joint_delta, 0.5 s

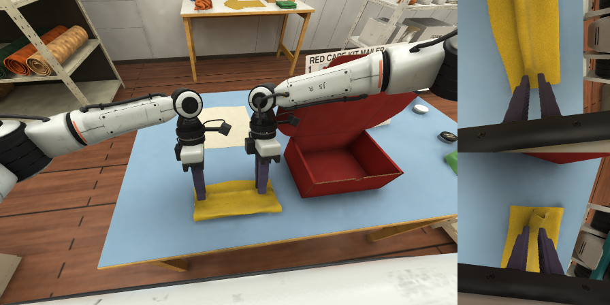R joints 101 25 -121 93 -58 77 -37, 365 -126 29, -42 -1 -91, -91 -3 42, 16. L joints 77 20 -88 88 101 -96 -19, 362 52 29, -42 -1 -91, -91 -3 42, 16. Torso joints 325. Base. Head -6 52. Camera 145 -7 487, 62 -6 -78, -10 -100 0

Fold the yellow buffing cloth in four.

R506506502513500500508500 L502503503511502498508500 B500500500
